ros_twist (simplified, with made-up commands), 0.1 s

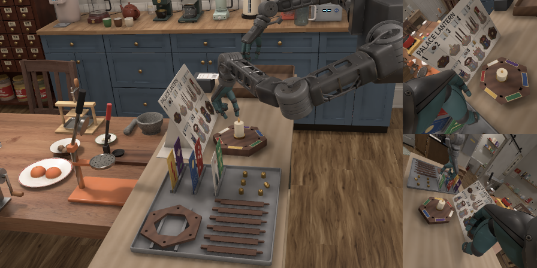R 467 -379 296, 0 1 -100, 77 64 0, 28, tips 15 25 124, 23 68 125, 6 68 125, -10 40 66. L 549 26 211, -34 18 -92, -81 44 39, 26, tips 15 -18 125, 15 -74 126, 6 -43 75, -10 -40 66. Base. Camera 435 1578 988, 13 -87 -48, -99 -11 -7

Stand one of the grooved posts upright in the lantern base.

right_twist: {linear: {x: 0.000, y: 0.000, z: 0.000}, angular: {x: 0.00, y: 0.00, z: 0.00}}
right_gripper: {position: 0.028}
right_thumb: {thumb_x: 0.000, thumb_y: 0.000, thumb_z: 0.000}
right_index: {index_x: 0.000, index_y: 0.000, index_z: 0.000}
right_middle: {middle_x: 0.000, middle_y: 0.000, middle_z: 0.000}
right_ring: {ring_x: 0.000, ring_y: 0.000, ring_z: 0.000}
left_twist: {linear: {x: -0.003, y: 0.268, z: 0.043}, angular: {x: -0.50, y: -0.05, z: -1.08}}
left_gripper: {position: 0.013}
left_thumb: {thumb_x: 0.000, thumb_y: -0.035, thumb_z: 0.000}
left_index: {index_x: 0.000, index_y: 0.000, index_z: 0.000}
left_middle: {middle_x: 0.000, middle_y: 0.000, middle_z: 0.000}
left_ring: {ring_x: 0.000, ring_y: 0.000, ring_z: 0.000}
cmd_vel: {linear: {x: 0.000, y: 0.000}, angular: {z: 0.00}}
